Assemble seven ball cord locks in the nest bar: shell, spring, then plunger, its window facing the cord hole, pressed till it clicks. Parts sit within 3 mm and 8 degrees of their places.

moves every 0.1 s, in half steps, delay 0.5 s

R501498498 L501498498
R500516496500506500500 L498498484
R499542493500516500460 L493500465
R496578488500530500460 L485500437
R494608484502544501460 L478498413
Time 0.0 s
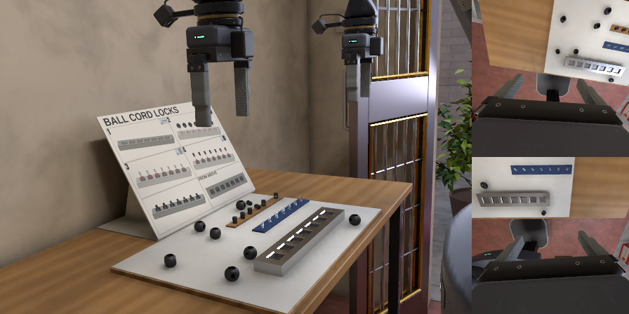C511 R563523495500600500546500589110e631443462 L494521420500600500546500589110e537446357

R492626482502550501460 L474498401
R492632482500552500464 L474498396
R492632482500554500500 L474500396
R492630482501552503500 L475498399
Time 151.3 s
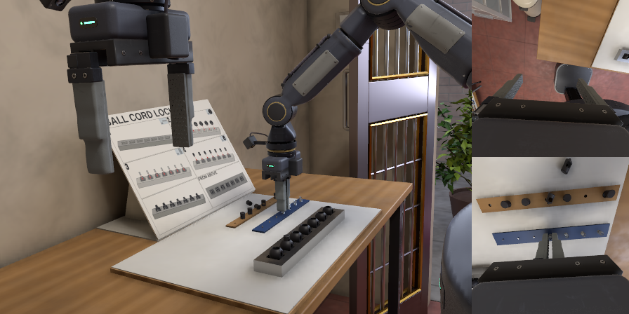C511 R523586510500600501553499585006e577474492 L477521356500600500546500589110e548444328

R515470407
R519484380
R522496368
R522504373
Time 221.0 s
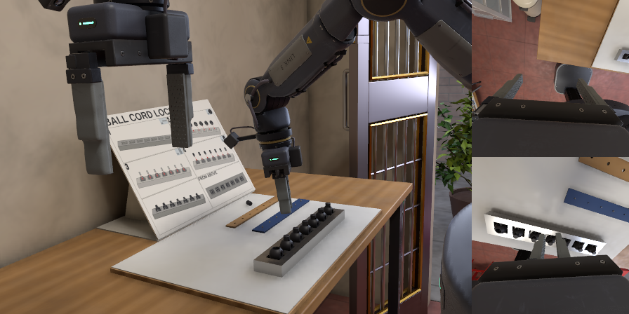C511 R520574474517599499507500600020e549477422 L477521356500600500546500589110e548444328

R482500570514432482500e478568480
R483498571515434485500e486552481
R483500571519432486500e491542479
R482500570522432490500e495538476
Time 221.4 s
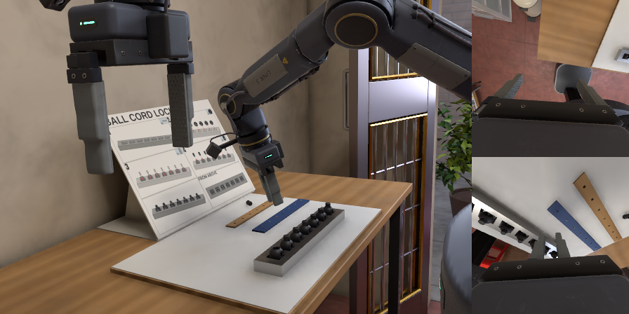C511 R516573489530594513459500591020e542489424 L477521356500600500546500589110e548444328

R482498570521432491500
R482496570522432494500e502510486
R483498571523430497500e501504492
R484500569524432499500e502482510
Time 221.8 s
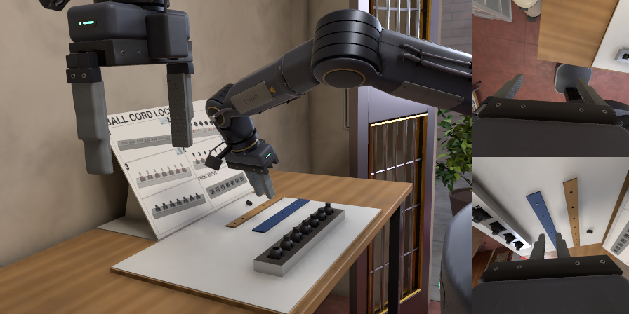C511 R512573503530588538421501562020e539500420 L477521356500600500546500589110e548444328

R484504569525434502500e504452543
R489522558520446504500e504444569
R493540543516460504500
R496532520507478503500
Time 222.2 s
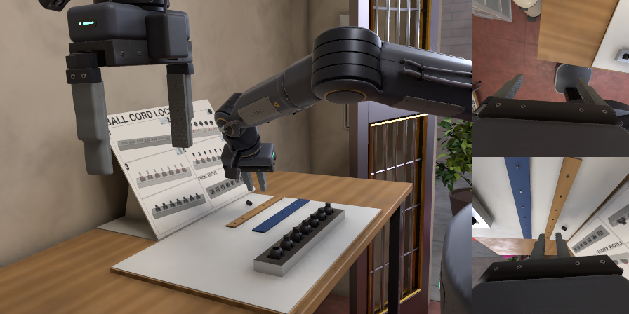C511 R507574518511579561401500517020e539504417 L477521356500600500546500589110e548444328

hold
hold
hold
R502504501499486502500
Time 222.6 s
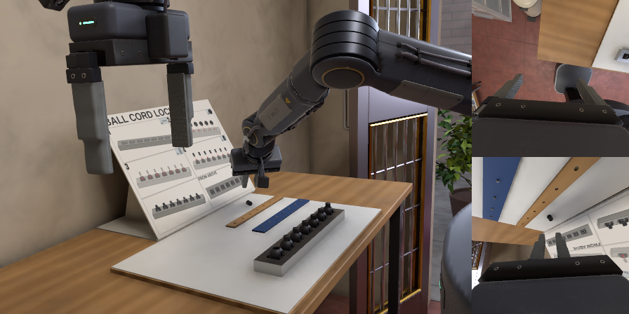C511 R504577531483569571403501475020e539495429 L477521356500600500546500589110e548443328

R502510501499474502500
R502518501499478502500
R501528498499488502500
R501530498
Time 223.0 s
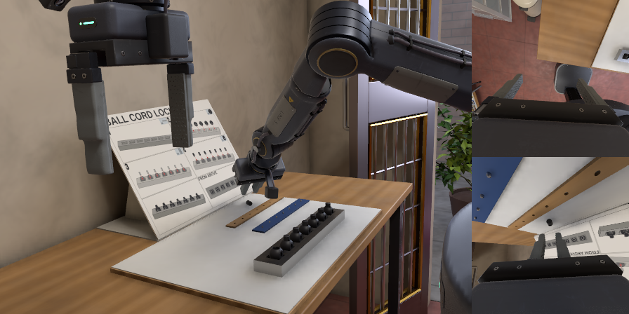C511 R504580532478567571405501469020e539494432 L477521356500600500546500589110e548444328

R502524501
R503514499
R503506499
hold
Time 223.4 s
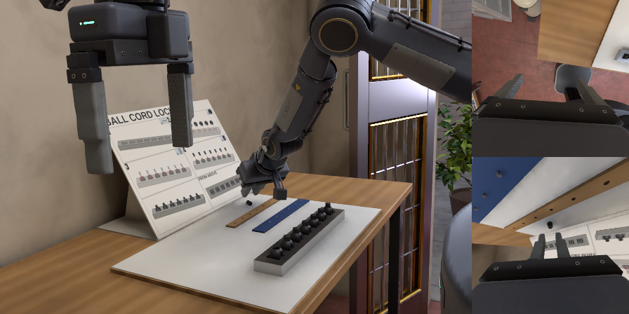C511 R504583532468567567410500457020e543485446 L477521357500600500546500589110e548444328

R502500501
R502500501500500500487
R502500501
hold
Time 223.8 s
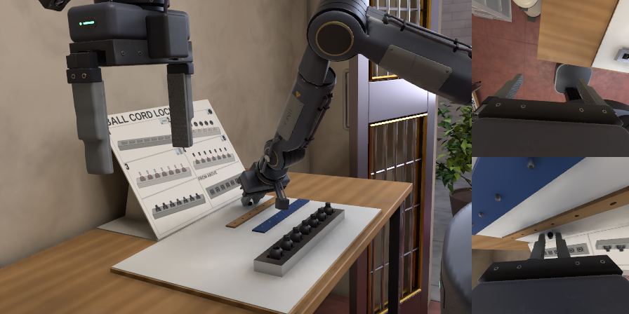C511 R504587532467567567410500456020e543487447 L477521356500600500546500589110e548444328

hold
hold
hold
hold
hold
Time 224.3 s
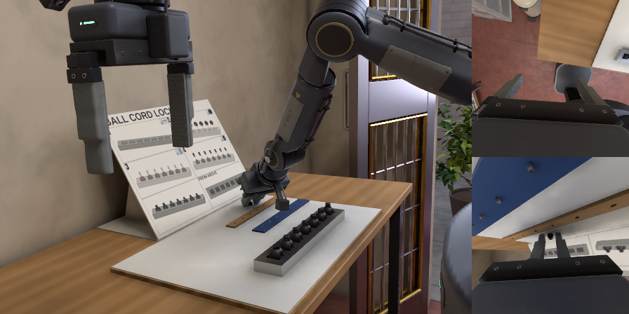C511 R504587532467567567410500456020e542488447 L477521356500600500546500589110e548444328

R502468501e514474504
R503440497498502499500
R505430483493512497500
R506442464483526493500
R504462443473542493500e472572363
R505482426466554493500e476584390
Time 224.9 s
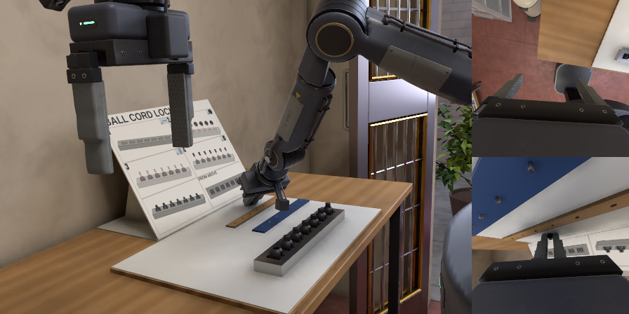C511 R504587532467567567410500456011e543486447 L477521356500600500546500589110e548444328

R510494420462562493500e486560440
R513498417458564496500e493530480
R514500413454568502500
R514500415456566508500
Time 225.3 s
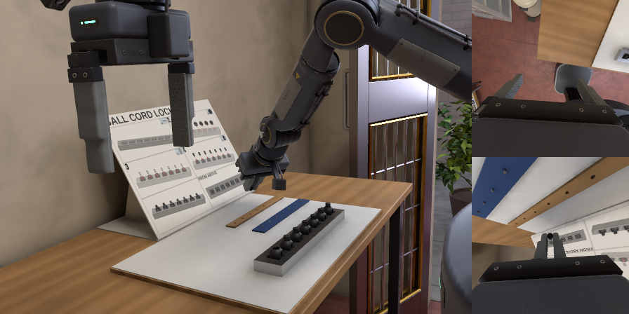C511 R504575527477573564405499467011e542488427 L477521356500600500546500589110e548444328

R512500414458566513500
R512500414458566517500
R513500412460566523500
R513500412463566528500
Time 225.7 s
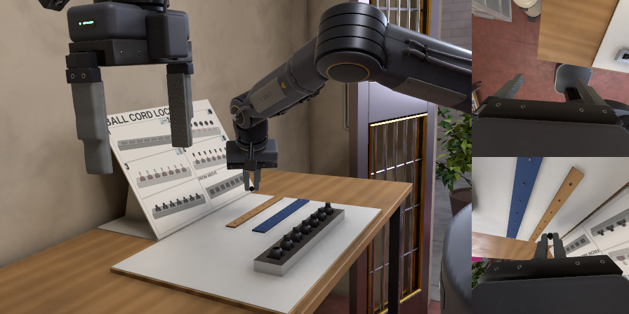C511 R506573510504589545401499511011e540496420 L477521356500600500546500589110e548444328

R513500412468566530500
R512500414471566533500
R512498414476564538500
R510498413481564540500
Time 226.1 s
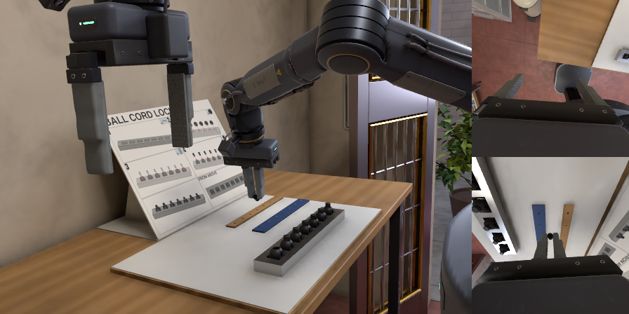C511 R508573492507599513417499555011e543489421 L477521356500600500546500589110e548444328

R511498411487564542500e555460430
R511500411491564542500e562472413
R512500414498564542500e570494395
R512500414501566544500e583522368
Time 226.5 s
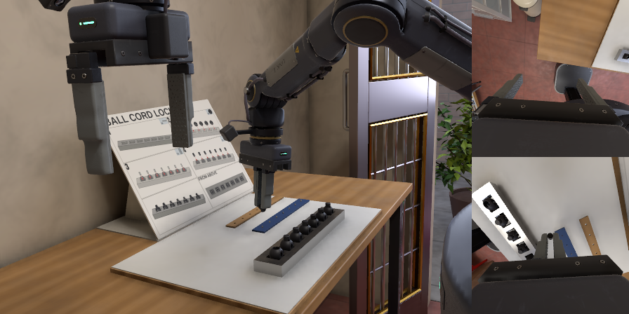C511 R510574474485598492451499587010e550479414 L477521356500600500546500589110e548444328

R511502431504556536500e581540373
R509506447506542528500e572552395
R505508472504524517500e544542436
Re518520473
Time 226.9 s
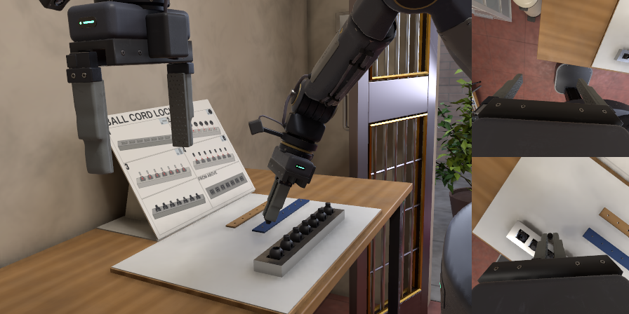C511 R511574455453588498496500600010e563472397 L477521356500600500546500589110e548444328

hold
R500498500
hold
R501502498
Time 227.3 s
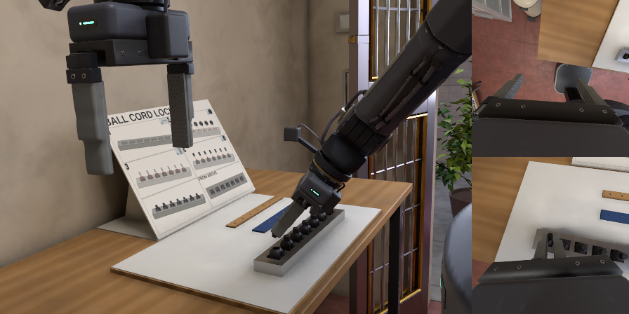C511 R513575442437575521532499595010e578481375 L477521356500600500546500589110e548444328

R502506501
R502510501
R502512501
R502512501
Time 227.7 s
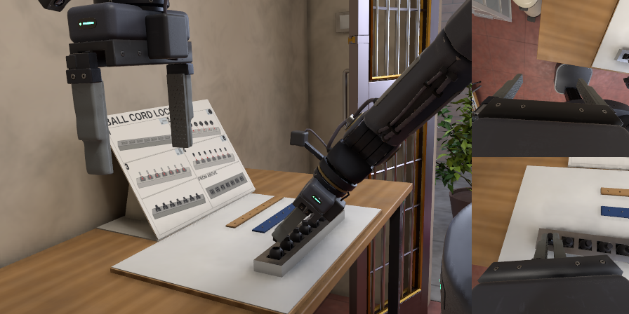C511 R513575442437574522533500594010e578482375 L477521356500600500546500589110e548444328

R502510501
R500510500
R502508501
R502504501
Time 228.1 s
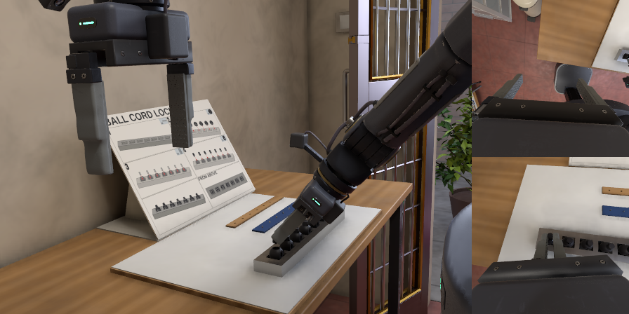C511 R513577441437574522533500594010e577484374 L477521356500600500546500589110e548444328

hold
R502500501499500502513
hold
hold
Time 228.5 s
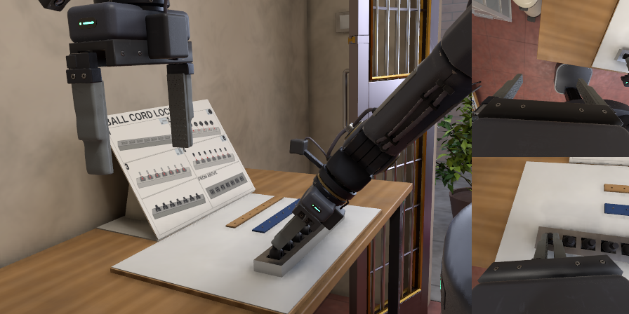C511 R513579441437574522533500594010e576487373 L477521356500600500546500589110e548444328

hold
hold
hold
hold
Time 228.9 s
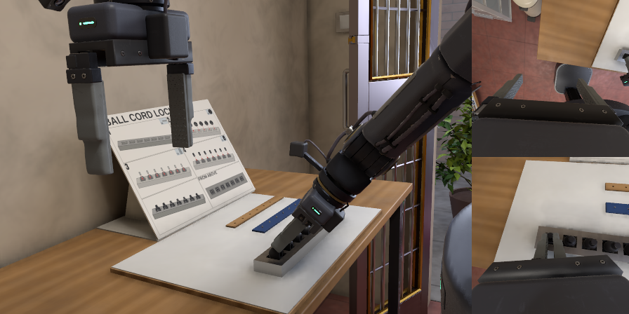C511 R513580441436574522533500594010e575487373 L477521356500600500546500589110e548444328

hold
R504496500495506487500
R504494500489508474500e483390593
R502494501489508474500
R501496503491506479500
R504500500492506482500
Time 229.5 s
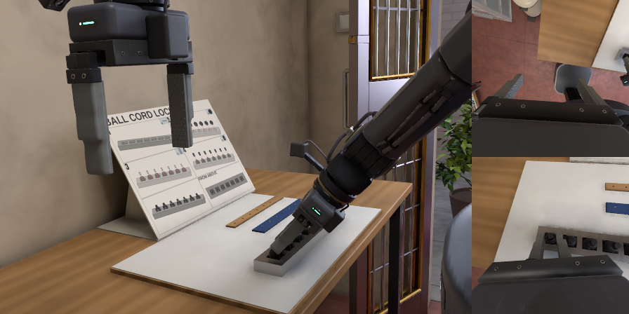C511 R513580441436574522533500594023e575487373 L477521356500600500546500589110e548444328

R504502502494506484500
R504506500492506482500
R497496501493504486500
R493486506494504489500
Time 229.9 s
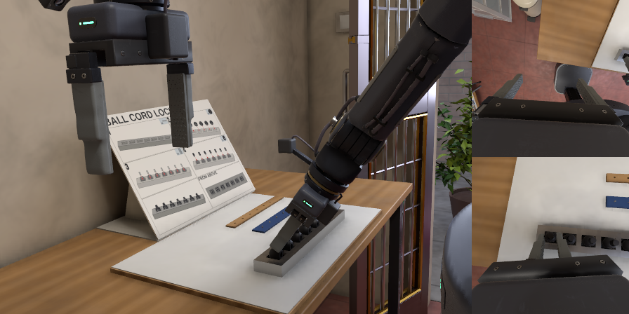C511 R513579441450584520538500593023e572467393 L477521356500600500546500589110e548444328

R502494501491506481500
R502498501483512467500e488526644
R502500501475516455500
R503500497475514457500
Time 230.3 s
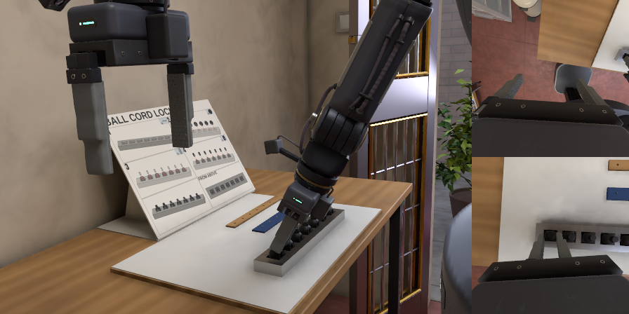C511 R514580441462591517542500591023e568455428 L477521356500600500546500589110e548444328

R503498497478512465500
R503502497487506479500
R503506499494502493483
R503508499498500499500
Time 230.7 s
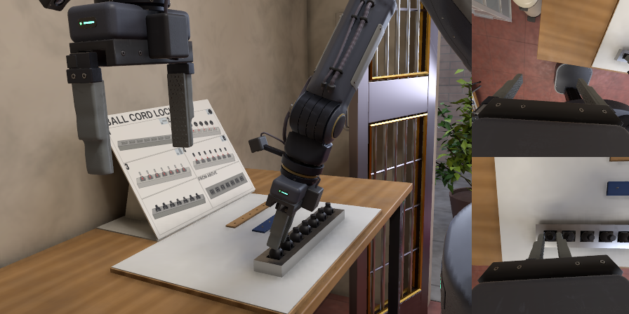C511 R513579442478597512548500588023e566459456 L477521356500600500546500589110e548444328

hold
hold
hold
hold
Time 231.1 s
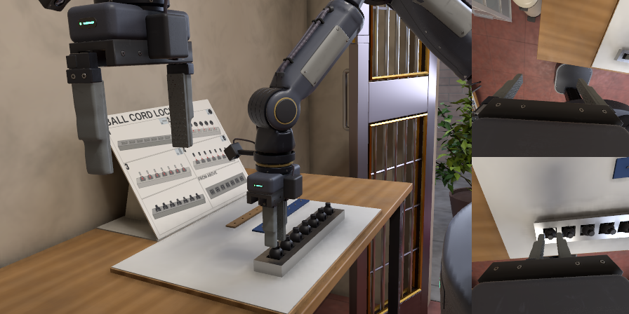C511 R513579442500600500554500584023e564465465 L477521356500600500546500589110e548444328

hold
R502506501
R502512501500498500500
R504514500
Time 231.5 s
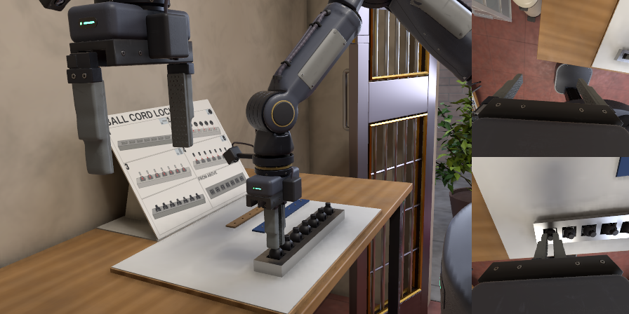C511 R513580442500600500554501584010e563465465 L477521356500600500546500589110e548444328

R504518502
hold
hold
R504506500
R504500500500500500513
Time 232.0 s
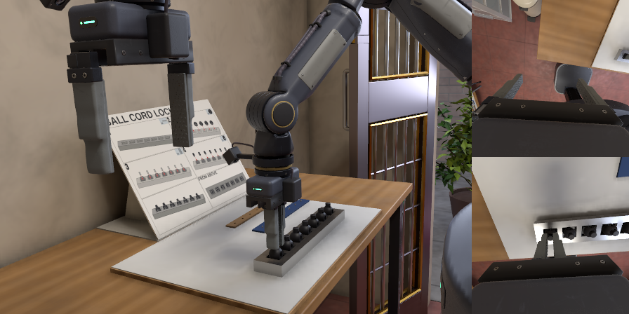C511 R513580442500600500553501585011e563466465 L477521356500600500546500589110e548444328

R504498500
hold
hold
hold
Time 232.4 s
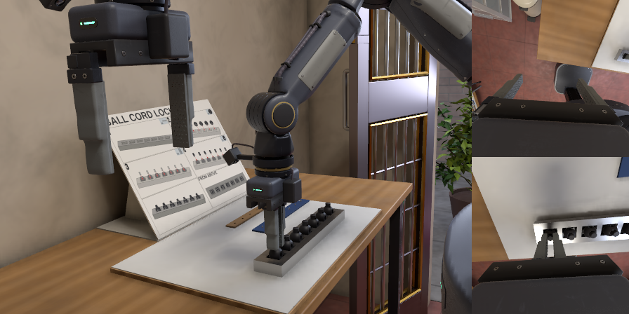C511 R513580442500600500553501585010e563466465 L477521356500600500546500589110e548444328

hold
R502478501
R504454502500500500527
R512430507
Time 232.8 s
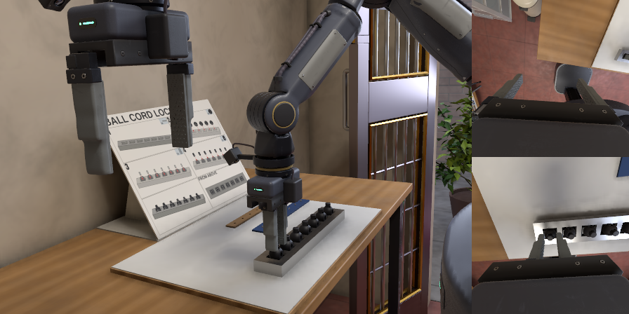C511 R513580442500600500553500585023e563465465 L477521356500600500546500589110e548444328

R529420514
R548422526
R560434533
R558452533
R549466527
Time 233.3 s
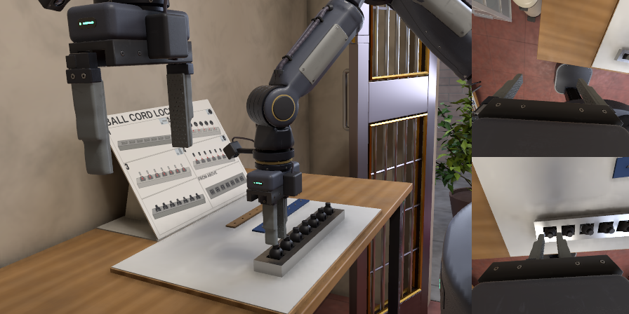C511 R513574442500600500553501585023e568461465 L477521356500600500546500589110e548444328

R532482516
R518492510
hold
R504498502
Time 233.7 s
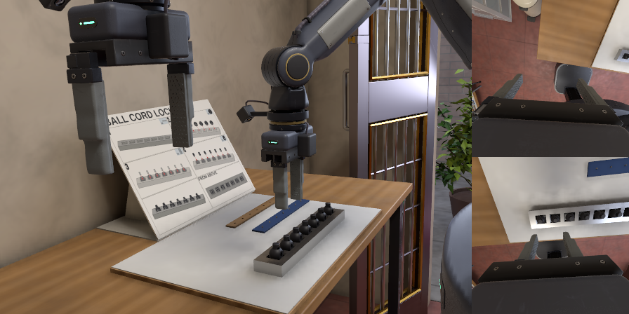C511 R523559447499600500553501585050e584452468 L477521356500600500546500589110e548444328

hold
hold
hold
hold
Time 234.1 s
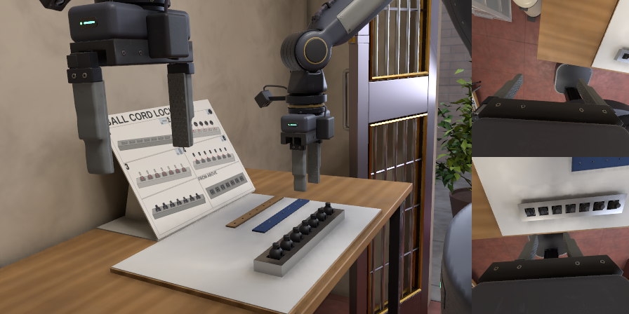C511 R528556450500600500553501585050e589450469 L477521356500600500546500589110e548444328

hold
hold
hold
hold
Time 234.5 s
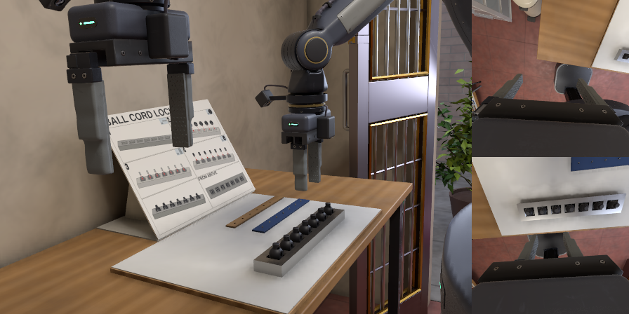C511 R529556450500600500553500585050e589450469 L477521356500600500546500589110e548444328

hold
hold
hold
hold
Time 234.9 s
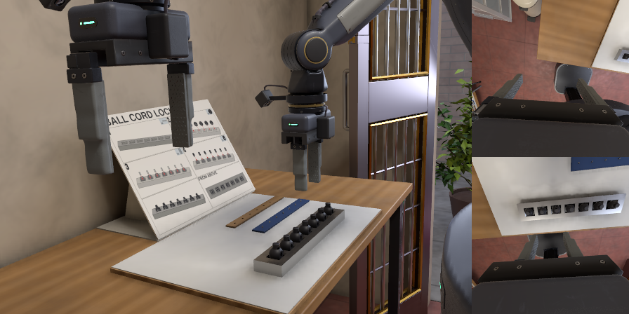C511 R529556450500600500553500585050e589450469 L477521356500600500546500589110e548444328

done
